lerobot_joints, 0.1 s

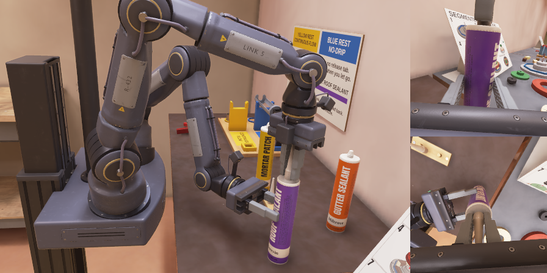R joints -19 17 -27 91 -13 72 145, 451 -299 234, 0 0 -100, 52 -85 0, 18. L joints -56 74 -9 101 3 -68 -5, 445 -292 129, 65 -76 0, -76 -65 -1, 48. Torso joints 539. Base. Camera 189 -927 559, 11 93 -36, 99 -10 4
{"right_j1.pos": -19.0, "right_j2.pos": 16.8, "right_j3.pos": -27.1, "right_j4.pos": 90.9, "right_j5.pos": -12.8, "right_j6.pos": 71.9, "right_j7.pos": 145.3, "right_grip.pos": 16, "left_j1.pos": -55.9, "left_j2.pos": 73.9, "left_j3.pos": -9.2, "left_j4.pos": 100.5, "left_j5.pos": 3.1, "left_j6.pos": -68.4, "left_j7.pos": -5.0, "left_grip.pos": 44, "t1.pos": 538.7, "forward.pos": 0.0, "left.pos": 0.0, "turn_left.pos": 0.0}

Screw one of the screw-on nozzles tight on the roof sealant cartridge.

{"right_j1.pos": -19.0, "right_j2.pos": 16.8, "right_j3.pos": -27.2, "right_j4.pos": 91.1, "right_j5.pos": -12.7, "right_j6.pos": 71.7, "right_j7.pos": 145.9, "right_grip.pos": 27, "left_j1.pos": -56.0, "left_j2.pos": 73.9, "left_j3.pos": -9.1, "left_j4.pos": 100.5, "left_j5.pos": 3.6, "left_j6.pos": -68.4, "left_j7.pos": -5.2, "left_grip.pos": 37, "t1.pos": 538.7, "forward.pos": -0.1, "left.pos": 0.0, "turn_left.pos": 0.0}
